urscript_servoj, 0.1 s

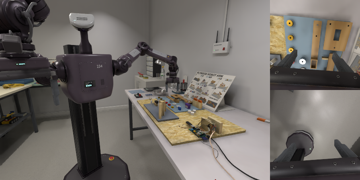R joints -12 139 27 106 -80 47 128, 425 -322 298, 0 0 -100, 0 -100 0, 110. L joints 18 121 -61 76 -57 38 36, 192 732 109, 0 0 -100, 50 87 0, 101. Torso joints 592. Base. Camera 847 -339 410, -72 66 -23, 68 73 -3
servoj([-0.2151, 2.4282, 0.4651, 1.8526, -1.4004, 0.8284, 2.2331]) # right
rq_move(0) # right
servoj([0.3140, 2.1171, -1.0713, 1.3296, -0.9915, 0.6645, 0.6347]) # left
rq_move(22) # left
set_torso([0.592])
set_base([0.000, 0.000, 0.0000])

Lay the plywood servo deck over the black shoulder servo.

servoj([-0.2135, 2.4278, 0.4636, 1.8523, -1.4018, 0.8289, 2.2310]) # right
servoj([0.1323, 2.0138, -0.9821, 1.0811, -0.9881, 0.7585, 0.5444]) # left
set_base([0.000, 0.000, -0.0001])
